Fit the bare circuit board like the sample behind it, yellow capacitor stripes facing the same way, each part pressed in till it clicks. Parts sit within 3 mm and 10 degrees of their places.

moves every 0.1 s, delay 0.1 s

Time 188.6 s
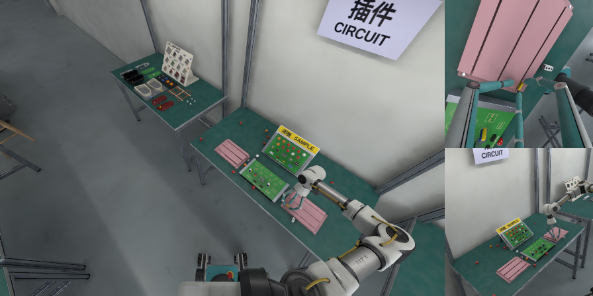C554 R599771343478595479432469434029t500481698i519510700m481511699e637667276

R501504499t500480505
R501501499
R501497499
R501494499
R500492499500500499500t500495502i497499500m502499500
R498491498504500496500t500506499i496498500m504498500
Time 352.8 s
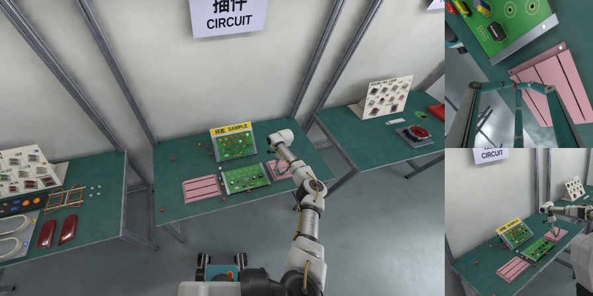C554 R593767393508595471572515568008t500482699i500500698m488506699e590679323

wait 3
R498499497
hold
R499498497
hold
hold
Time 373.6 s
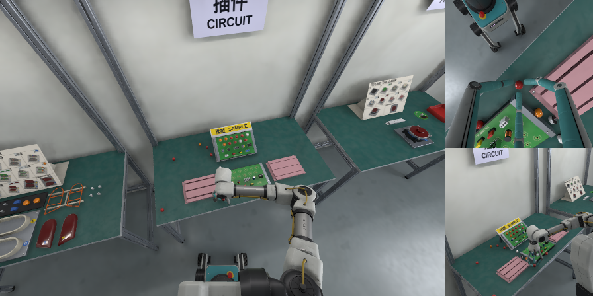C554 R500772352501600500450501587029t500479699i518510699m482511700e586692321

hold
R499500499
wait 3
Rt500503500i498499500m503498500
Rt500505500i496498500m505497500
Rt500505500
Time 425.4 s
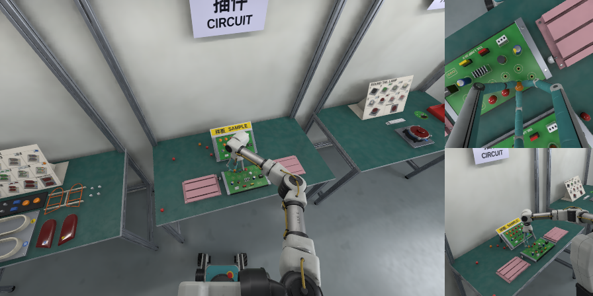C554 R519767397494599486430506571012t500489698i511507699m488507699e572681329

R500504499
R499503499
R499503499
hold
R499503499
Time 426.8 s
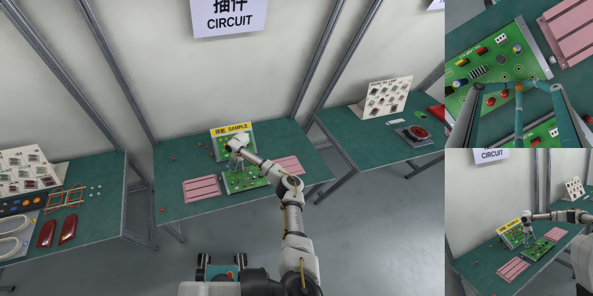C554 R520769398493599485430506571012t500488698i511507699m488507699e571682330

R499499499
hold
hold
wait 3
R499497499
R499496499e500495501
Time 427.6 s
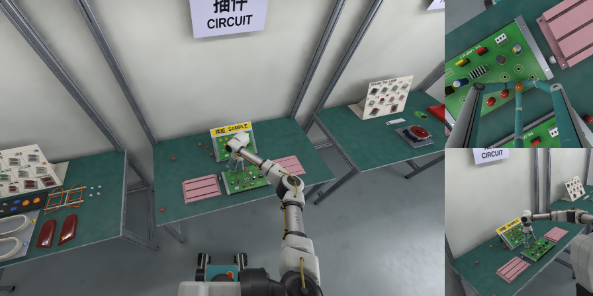C554 R520769397494599485430506571012t500488698i511507699m488507699e571682329

hold
R500498498
R500501498
R500502498
R500502499
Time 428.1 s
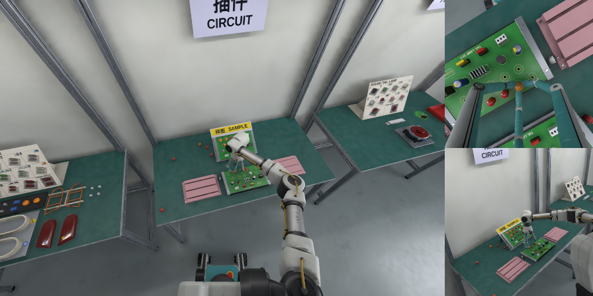C554 R520769397493599486430506571012t500488698i511507699m488507699e572681329

hold
Rt500528489m542476475
R499500500
hold
R498500500
R498500499
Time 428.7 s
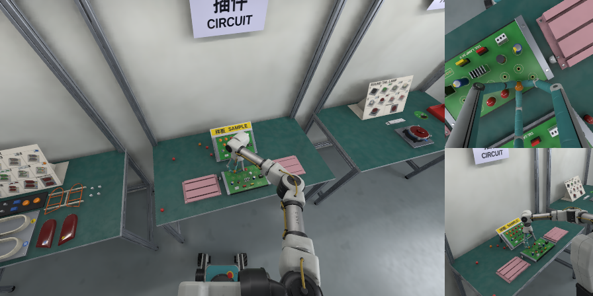C554 R520769397493599485430506571012t500488698i511507699m488507699e571681330

R498500498
R498500497
hold
R499500497
hold
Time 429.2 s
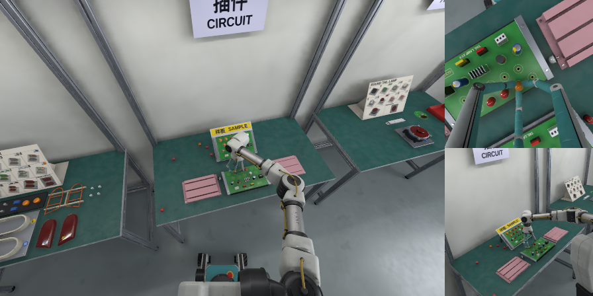C554 R519769397494599486430506571012t500488698i511507699m488507699e571681329

R500500497
hold
R501500498
R501500499
R500500500
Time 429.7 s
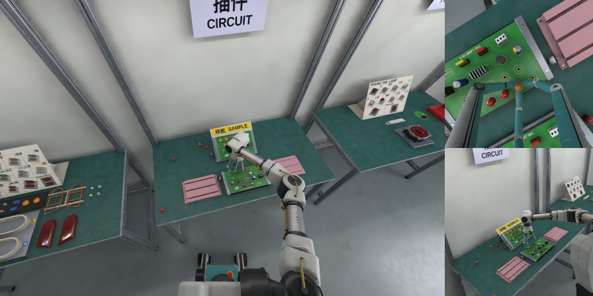C554 R520769397493599486430506571012t500488698i511507699m488507699e572681329

hold
R499500499
R499500498
R499502498
R499503498
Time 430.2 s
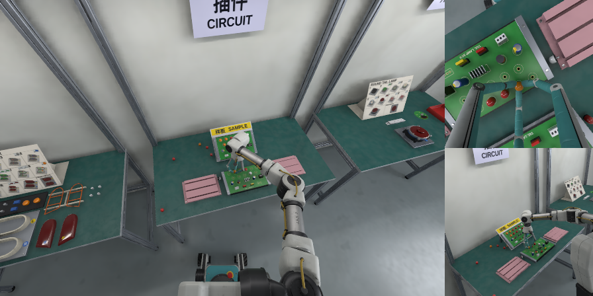C554 R520769397493599486430506571012t500488698i511507699m488507699e571681329

hold
R499504498
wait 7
R499505498
R499506498
R499507498
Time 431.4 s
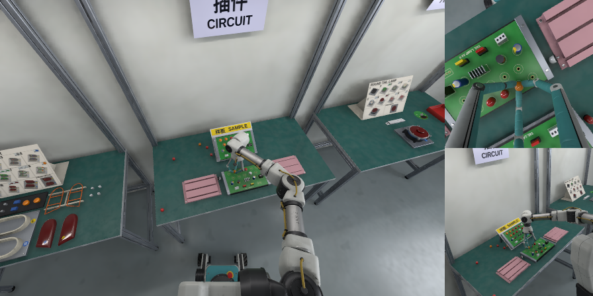C554 R520769398493599486430506571012t500488698i511507699m489507699e571682330

hold
R499508498
hold
hold
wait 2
R500504498
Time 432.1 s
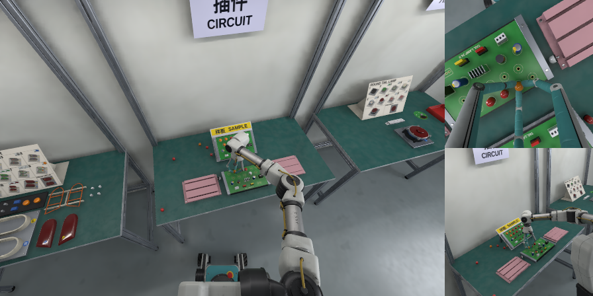C554 R520769398493599486430506571012t500488698i511506699m489507698e570682330

R500502498
R499500498
R499498498
hold
R499498498
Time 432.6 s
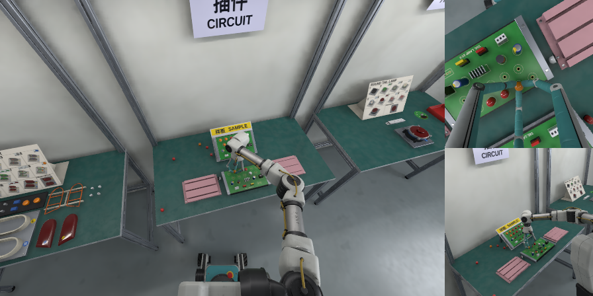C554 R520769397494599485430506571012t500488698i511506699m488507699e571682330

hold
hold
hold
R499497499
R499496499
hold
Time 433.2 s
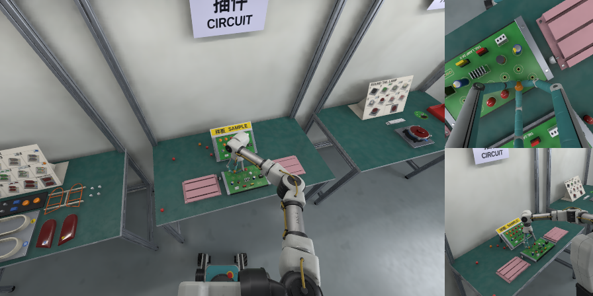C554 R519769397494599485430506571012t500488698i511506699m488506699e571682329

hold
R499499499
R499500499
R499502499
R499503499
R499503499
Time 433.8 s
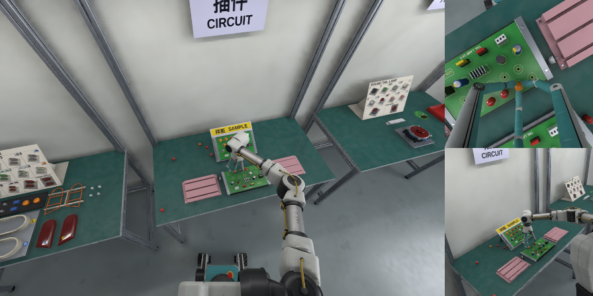C554 R519769397493599485430506571012t500488698i511506699m488506699e571682329

R499502499
R499503499
hold
R499503498
hold
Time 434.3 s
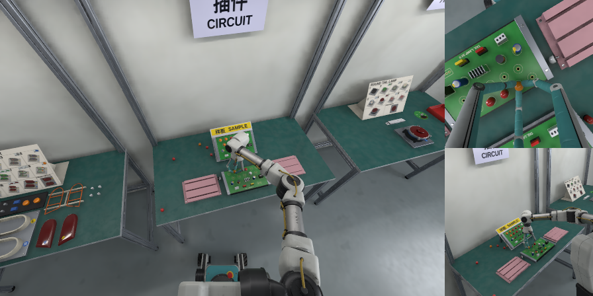C554 R519769398493599486430506571012t500488698i511506699m489506698e571682330

hold
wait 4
R500502498
R500500498t500528489i459476475m542476474
hold
R499499499
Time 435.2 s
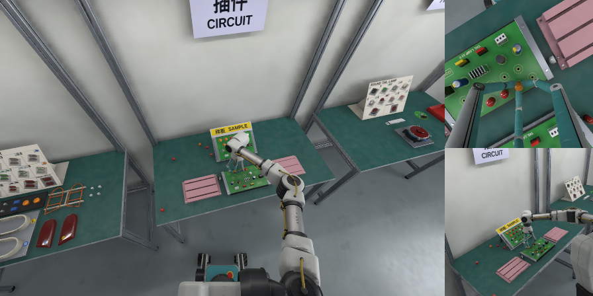C554 R520769397493599486430506571012t500488698i511506699m489506698e571682330

hold
hold
R499499498
hold
hold
hold
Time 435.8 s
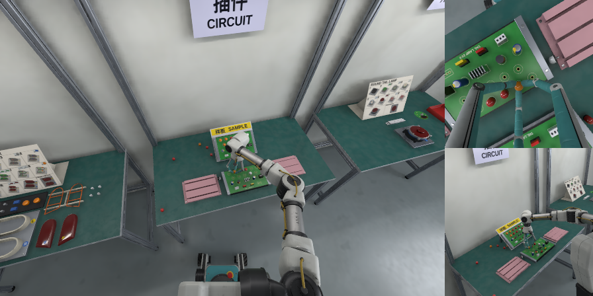C554 R519769397494599485430506571012t500487699i511506699m489506698e571682329

R500497499
R500496499499500500500
R500497501495500501500
R500499503491500502500
R499501502491500502500
R499502501
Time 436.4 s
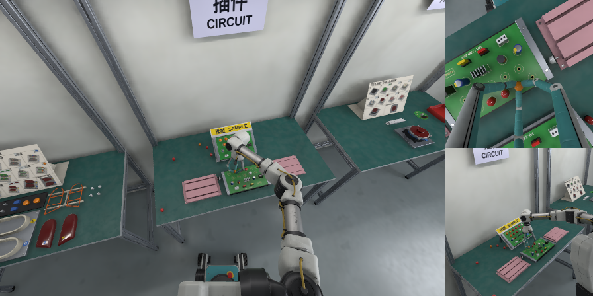C554 R520768397492598480430509570012t500487699i511506699m489506698e567681330

hold
hold
R500500499
hold
R499500499
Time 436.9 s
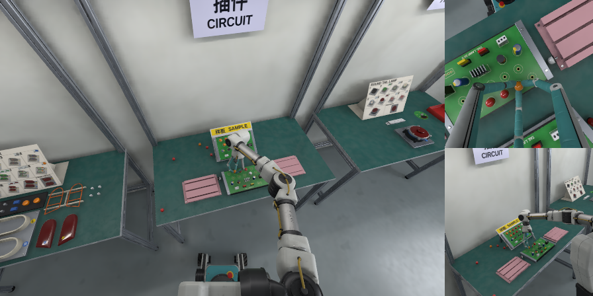C554 R520769398491597476429511570012t500487699i511506699m489506698e562681331

hold
R498500498
hold
R498500497
hold
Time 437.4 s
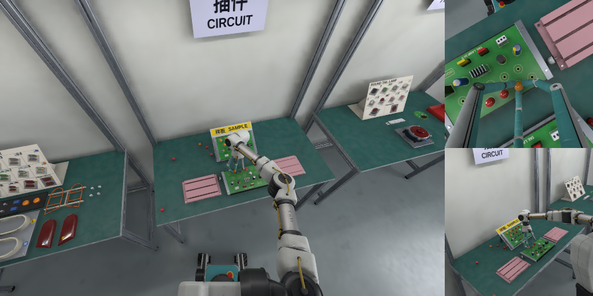C554 R520769398491597476429511570012t500487699i511506699m489506698e562681331

R499500497
R500500497
Ri458478475m541476475
R501500497
R501500498
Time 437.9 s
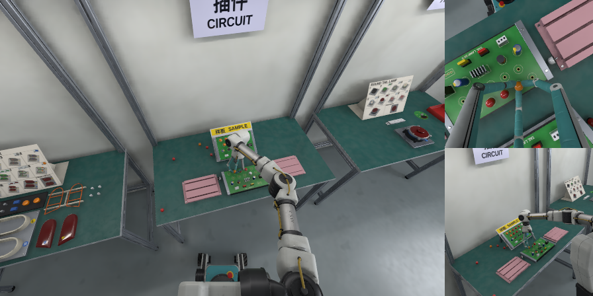C554 R520769397491597476429511570012t500487699i511506699m489506698e563681331

R501500499
R500500500
hold
R499500499
R499500498
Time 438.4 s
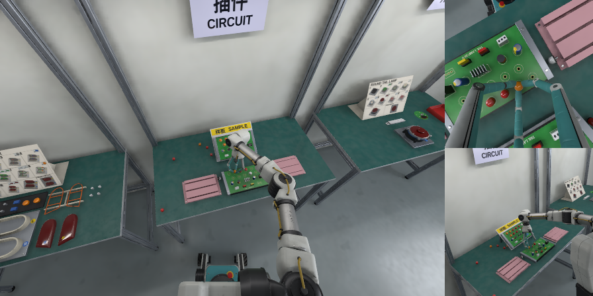C554 R520769398491597476429511570012t500487699i511506699m488506698e562681331

R499501498
R499502498
R499503498
R499504498
hold
hold
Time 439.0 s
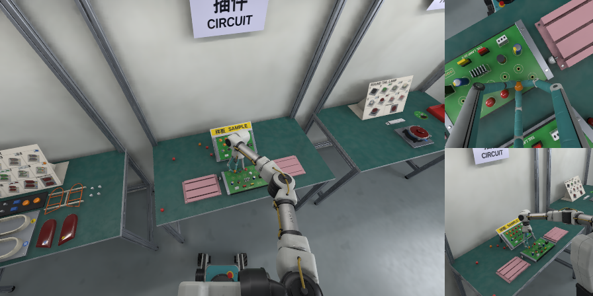C554 R520769398491597476429511570012t500487699i511506698m488506698e562681332

hold
Ri459476475
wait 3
R499502498
R499500498
hold
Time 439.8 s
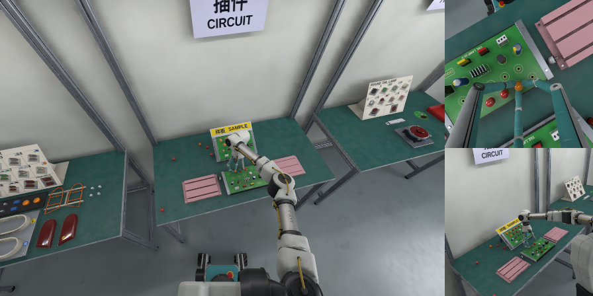C554 R520769398491597476429511570012t500487699i511506698m489506698e562681332

R499499498
hold
hold
R499499498
hold
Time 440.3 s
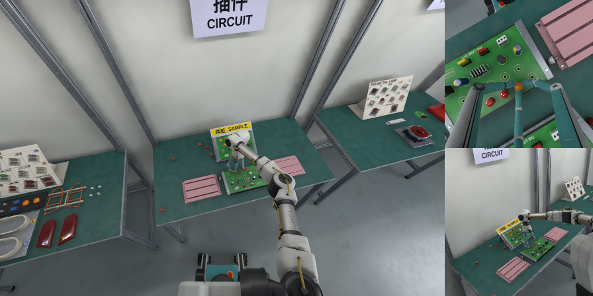C554 R520769398491597476429511570012t500487699i511506699m489506698e562681331

hold
R499497498
R499496498
hold
R499498499
hold
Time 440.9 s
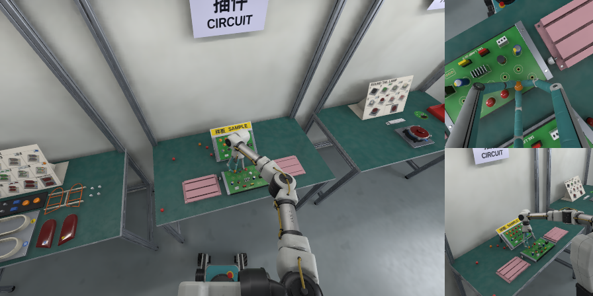C554 R520768397491597476429511570012t500487699i511506699m489506698e563681331

R499500499t500530488i459477475m541477476
R499501499
R499502499
R499502499
R499503498
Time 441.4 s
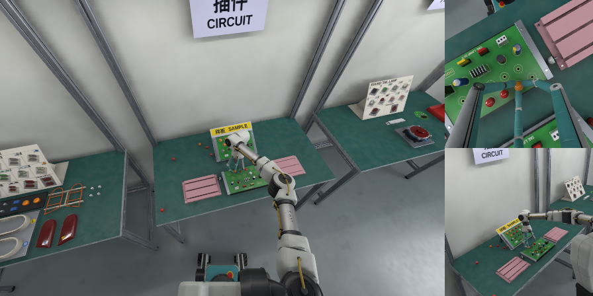C554 R520769398491597476429511570012t500487699i511506699m489506698e562681331

R499503498
R499504498
hold
hold
hold
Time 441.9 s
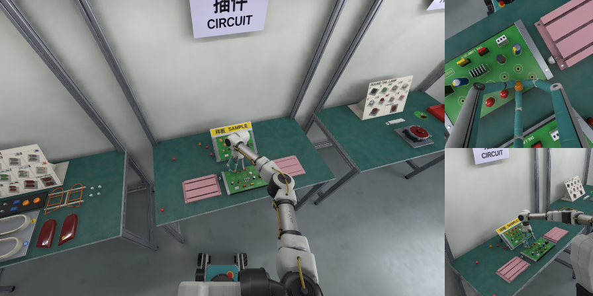C554 R520769398491597476429511570012t500487699i511506698m489506698e561682332

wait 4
R499502498
R499501498
R499500498
R499499498
hold
hold
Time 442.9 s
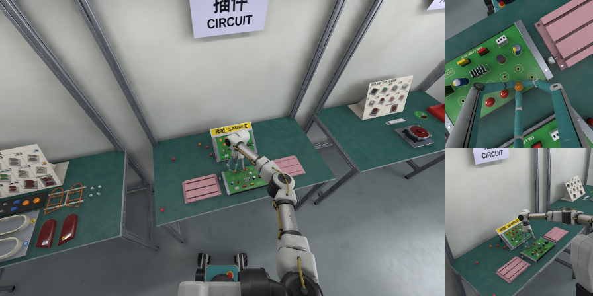C554 R519769398492597476429511570012t500487699i511506699m489506698e561681331

hold
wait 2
R499497498
R499496498
hold
R499498498
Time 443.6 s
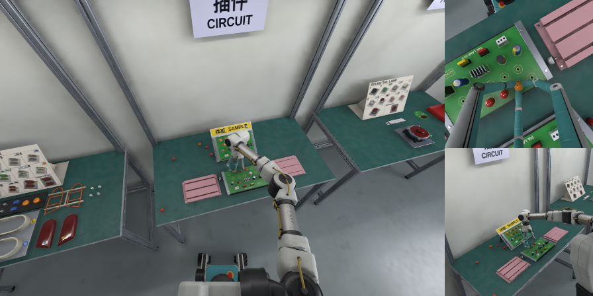C554 R519769397491597476429511570012t500487699i511506699m489506698e562681331

R499501498
R500502498
R500502499
hold
R500500499
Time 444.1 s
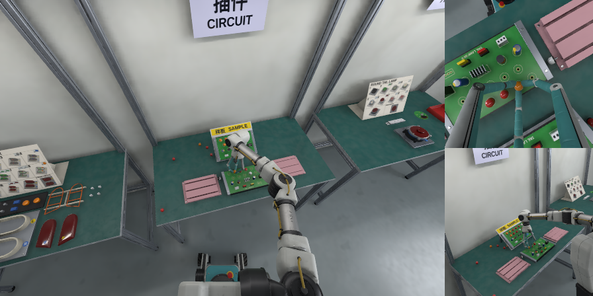C554 R520769398491597476429511570012t500487699i511506699m489506698e562682331

R500500499
R499500500
hold
R498500499
R498500498
R498500497
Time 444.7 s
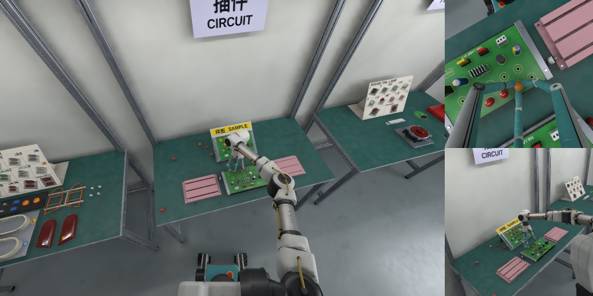C554 R519769398491597476429511570012t500487699i511506699m489506698e561682331

R499500497
R500500496
hold
R501500497
hold
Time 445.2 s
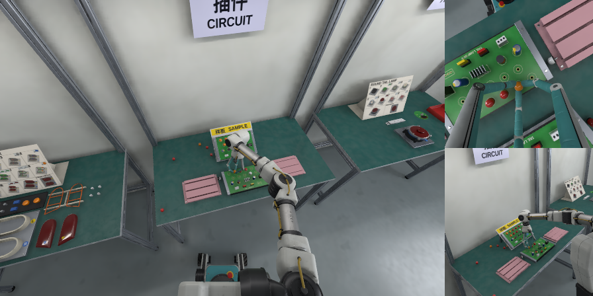C554 R519769397492597476429511570012t500487699i511506699m488506698e562682331

R501500498
R501500499
R501500500
R500500500
R499500499
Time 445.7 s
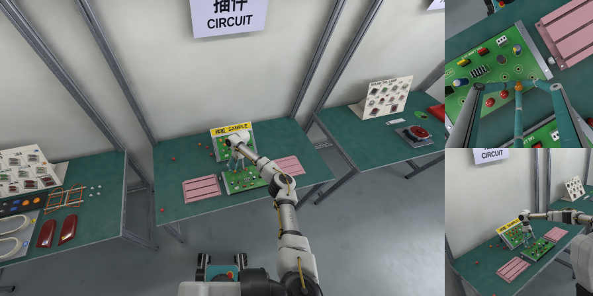C554 R520769398491597476429511570012t500487699i511506699m489506698e562682331

R499500498e498497501
R499501497
R499502497
R499503497
R499504498
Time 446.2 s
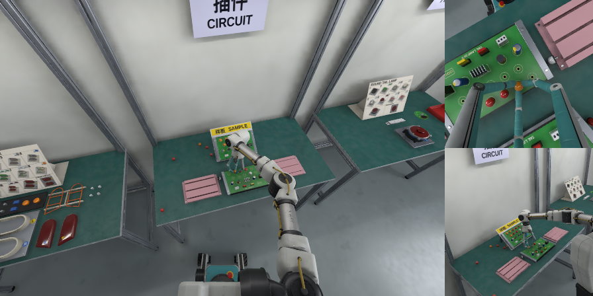C554 R520769398491597476429511570012t500487699i511506698m489506698e562681331

hold
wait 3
Rt500530487m540477476
hold
hold
R499502497
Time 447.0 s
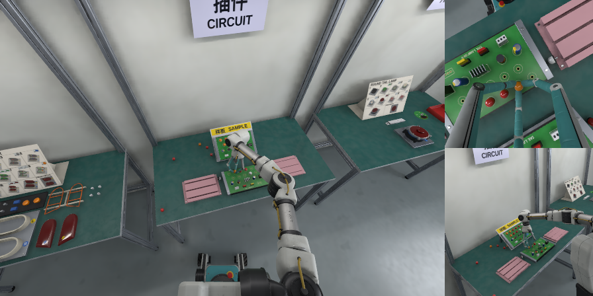C554 R520769398491597476429511570012t500487699i511506698m489506698e562681332

R499500497
R499499497
R499498498
hold
hold
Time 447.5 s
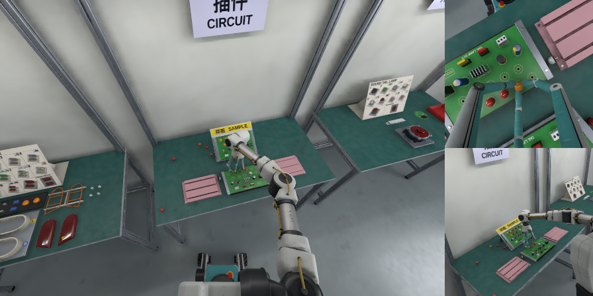C554 R520769397492597476429511570012t500487699i511506699m488506698e562681331

hold
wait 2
R499497498
R499496498
R500496498
R501498498
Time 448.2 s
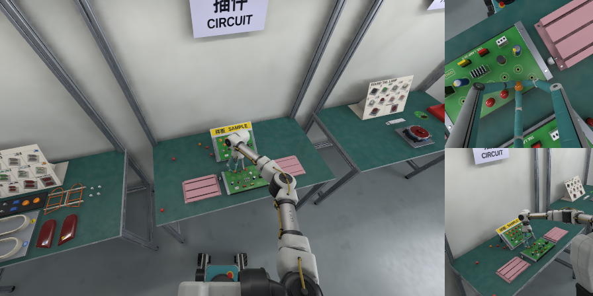C554 R519768397491597476429511570012t500487699i511506699m488506698e563680331

hold
R500501498
hold
R499502499
R499502499
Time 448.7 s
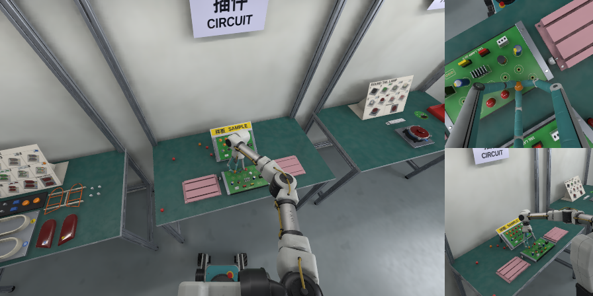C554 R520769397491597476429511570012t500487699i511506699m488506698e563681331

R499503499
R499503498
R499504498
hold
hold
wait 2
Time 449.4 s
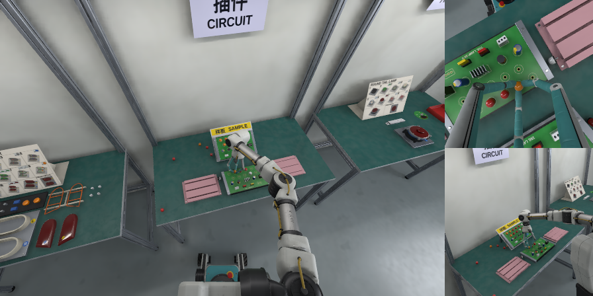C554 R520769398491597476429511570012t500487699i511506698m489506698e562681332

hold
hold
hold
R499502498
R499500498m539477477
R499499498
R499498498
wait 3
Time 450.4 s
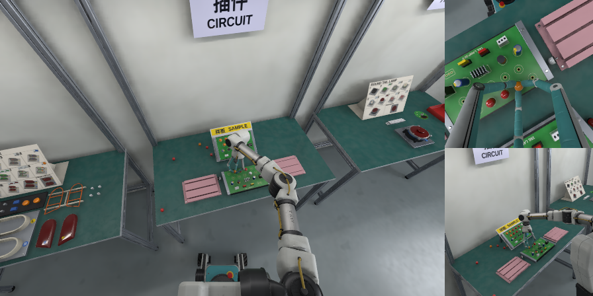C554 R520769397491597476429511570012t500487699i511506698m488506698e563681331

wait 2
R500497498
R500496499501500499500
R499496498507500496500
R497497496513500494500
R497498494517500492500
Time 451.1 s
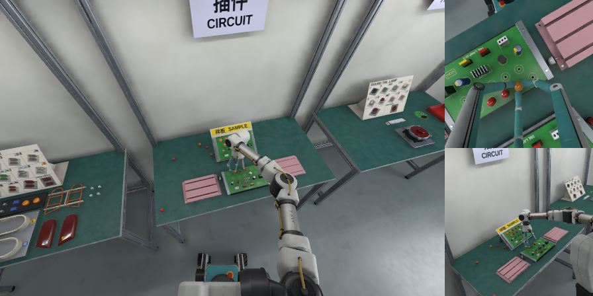C554 R520768397493597478430511570012t500487699i511506698m488506698e565681331

R496499493517500492500
R496501495512500495500
R497502497
hold
R500500500
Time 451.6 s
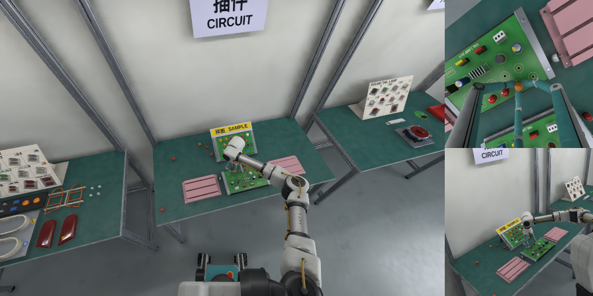C554 R519769397502600499430503572012t500487699i511506698m488506698e576682328

hold
hold
R499500500
R498500500t500531487i460476476m540478477
hold
R498500499
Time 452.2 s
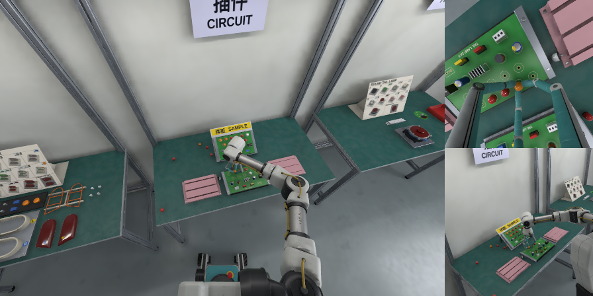C554 R519769398502600498430502572012t500487699i511506698m488505698e576682328

R498500498
R498500497
R499498497
R501498497
hold
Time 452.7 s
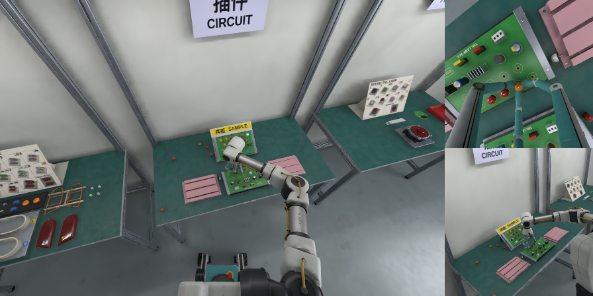C554 R519769397502600499430502572012t500487699i511506699m488506698e576682328

R502499498
R502499499
R501499500500500499500
R500500501
hold
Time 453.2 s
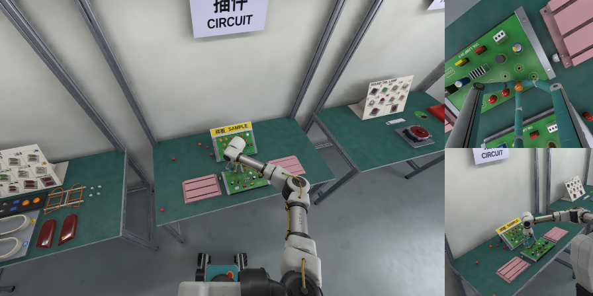C554 R520769397502600499430502572012t500487699i511506699m489506698e577682328

R499499500
R499500499
R499501499e498498501
R499502499
R500502499
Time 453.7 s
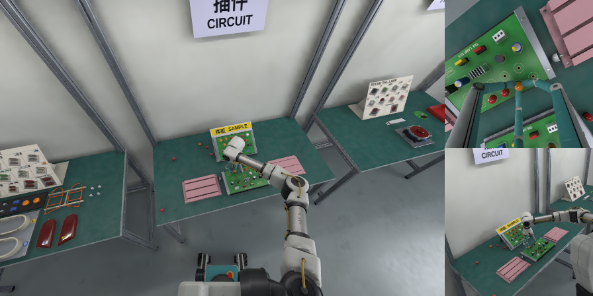C554 R520769397502600499430503572012t500487699i511506698m489506698e576682328

hold
R500502499
hold
hold
hold
hold
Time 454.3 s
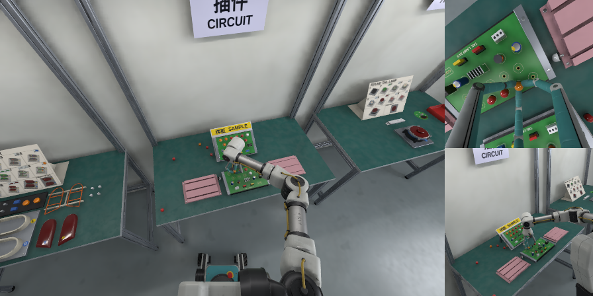C554 R520770397503600499430503572012t500487699i511506698m489506698e576682328

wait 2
R500502499
R500505499
R500508499
R500509499
R500510499
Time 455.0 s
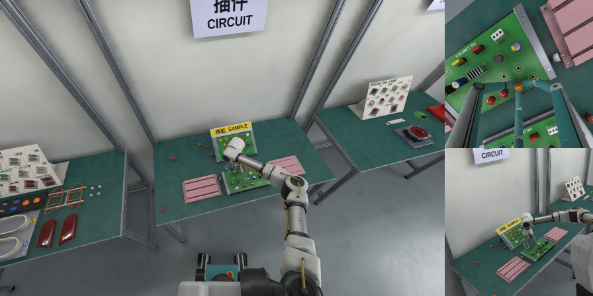C554 R520771398502600499430502572012t500487699i511505698m489506698e576682329

R500511499
hold
Rt500533485i460478478m539478478
R501507498
R501502498
